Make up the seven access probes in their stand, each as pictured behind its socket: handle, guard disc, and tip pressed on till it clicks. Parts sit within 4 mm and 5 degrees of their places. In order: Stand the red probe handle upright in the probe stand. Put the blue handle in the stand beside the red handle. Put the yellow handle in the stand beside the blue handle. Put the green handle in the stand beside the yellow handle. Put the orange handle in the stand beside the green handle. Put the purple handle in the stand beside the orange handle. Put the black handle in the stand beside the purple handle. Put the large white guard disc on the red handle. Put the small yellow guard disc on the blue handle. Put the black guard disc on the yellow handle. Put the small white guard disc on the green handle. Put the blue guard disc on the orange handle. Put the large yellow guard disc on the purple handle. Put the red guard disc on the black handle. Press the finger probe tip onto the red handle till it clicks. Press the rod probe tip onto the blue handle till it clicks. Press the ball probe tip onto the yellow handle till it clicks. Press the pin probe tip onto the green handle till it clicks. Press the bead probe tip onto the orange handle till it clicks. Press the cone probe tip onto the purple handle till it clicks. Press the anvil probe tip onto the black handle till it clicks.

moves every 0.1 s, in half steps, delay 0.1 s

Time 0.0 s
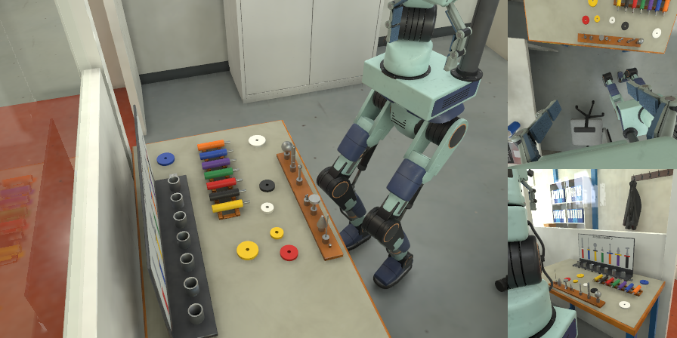C542 R581615466500600499444500583138e604554551

hold
B502502500
B507506500
B514512500
B522518500
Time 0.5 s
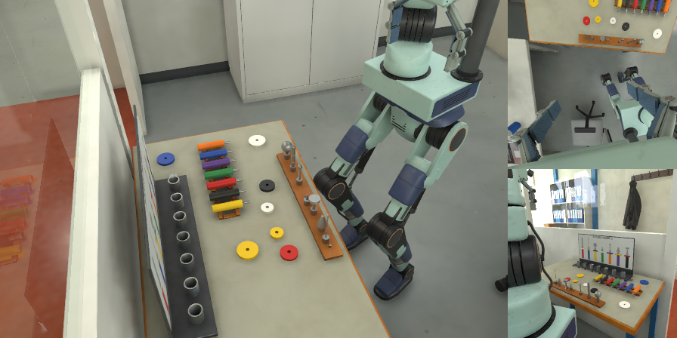C542 R580615464500600499444500583138e604554549

B528524500
B533528500
B537531500
B539534500
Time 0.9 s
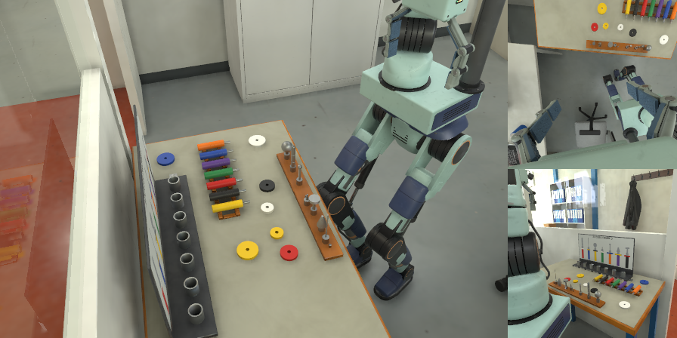C542 R576615448500600499444500583138e600554535

B541535500
B541535500
B539533500
B536531500
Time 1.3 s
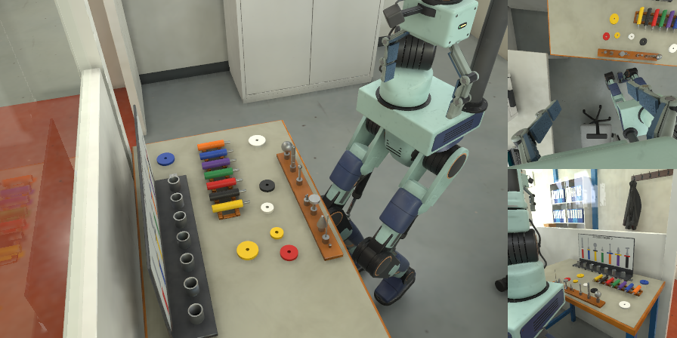C542 R569615425500600499444500583138e594554512

B533528500
B528524500
B522519500
B515513500
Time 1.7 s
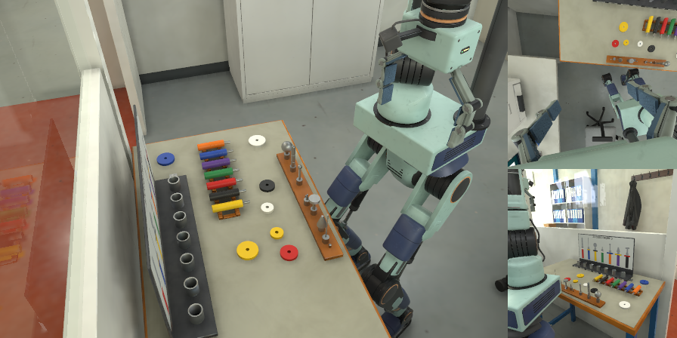C542 R565615408500600500444500583138e589554494

B507506500
hold
hold
hold
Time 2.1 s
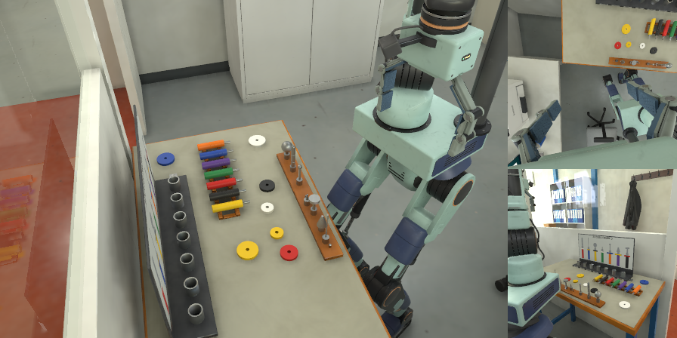C542 R564615404500600500444500583138e587554488

hold
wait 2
R497502499
R489508499
R479516498497500499500
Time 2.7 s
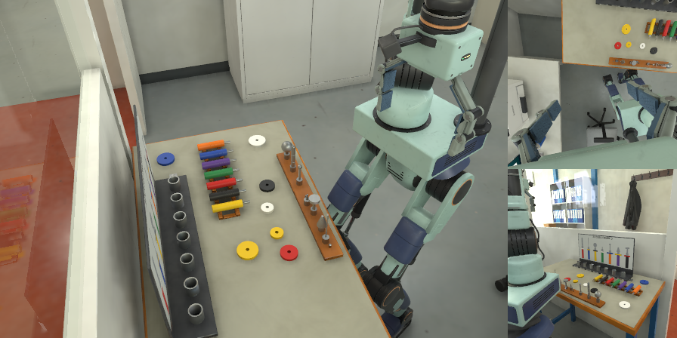C542 R563615404500600499444500583138e587554488

R468522498495500497500
R455530497493502498500
R443538499494502500500
R434544502494502500500
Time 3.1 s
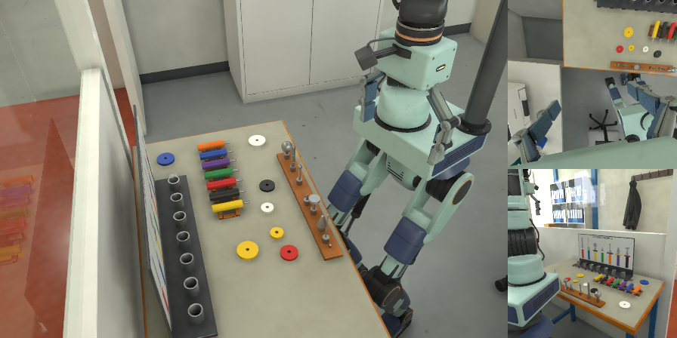C542 R555621404501600496445504583138e586554488

R422550506491504499500
R414554513489504499500e480500504
R404560522488504502500e478500509
R399564532487506504500e480502510
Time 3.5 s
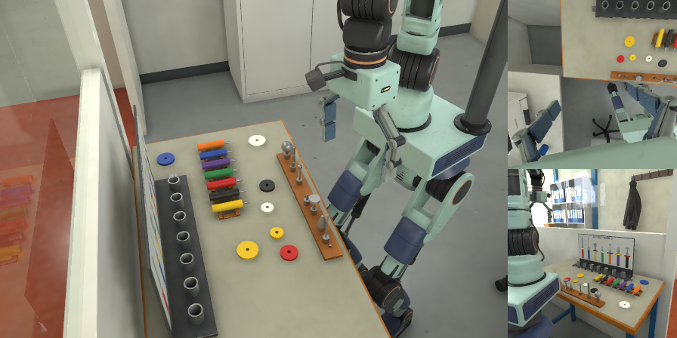C542 R538632406501599489446510584138e583555488

R396566541487508506500e482502510
R393568553488508508500e480500510
R393568565488508510500e479500513
R395568579489510512500e480502517
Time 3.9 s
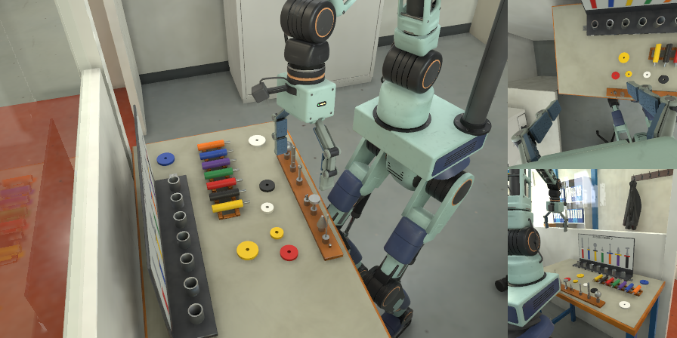C542 R515647416497598480450515585138e578555489

R401566590492512513500e481502519
R408564600492514515500e483500520
R417562608495514516500e484500522
R427560615499514517500e484502522
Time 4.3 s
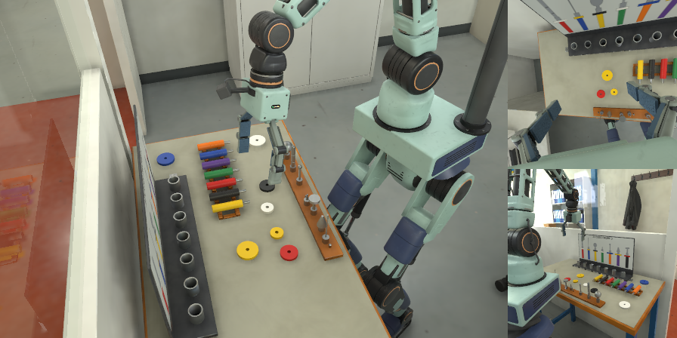C542 R494661437486596474457517588138e573556493

R439556618501514516500e486502523
R451550618503514516500e488500523
R462546617505514515500e492500521
R472542612507514515500e492502521
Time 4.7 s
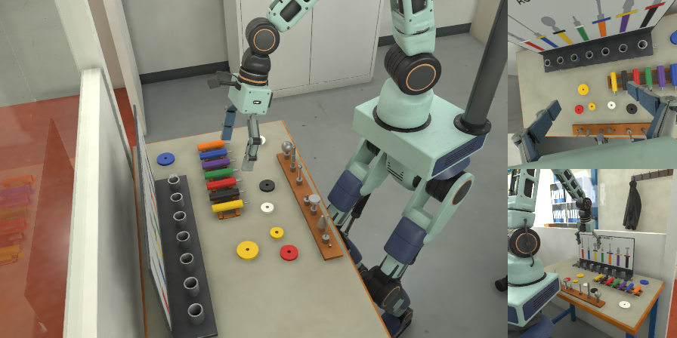C542 R482673462472593477464512592138e569556498

R481538605508514512500
R490532593507512510500
R496526581507510508500
R499522570507508508500
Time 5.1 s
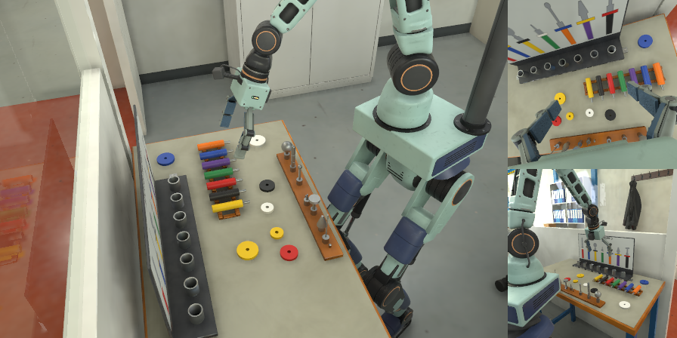C542 R478681484463591484472505596138e568556502

R500516554506508506500
R502512539505506503500
R503506522
R501502510
